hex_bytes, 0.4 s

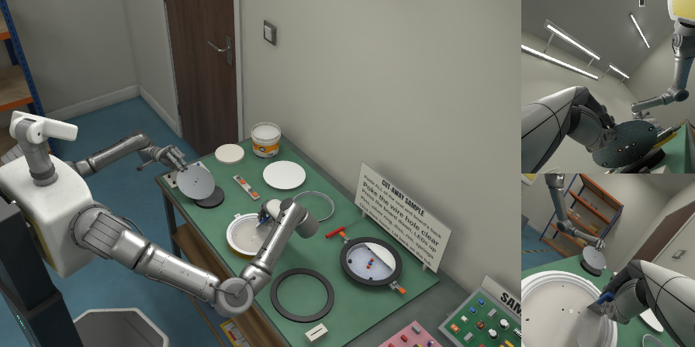R 17 1319 1237, -27 90 35, -53 -44 73, 3, tips 17 41 134, 26 60 135, 7 60 134, -11 46 60. L -306 1303 1503, 75 29 -59, -23 96 18, 0, tips 17 -40 133, 25 -52 135, 6 -52 134, -11 -47 60. Base. Camera 1402, 0 66 75, 100 0 0

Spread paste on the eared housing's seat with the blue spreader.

9368E68707FD80A800FFF8008008008008008008008008008008008008047FD7FF800800800FFF800800800800800800800800800800800800800800800
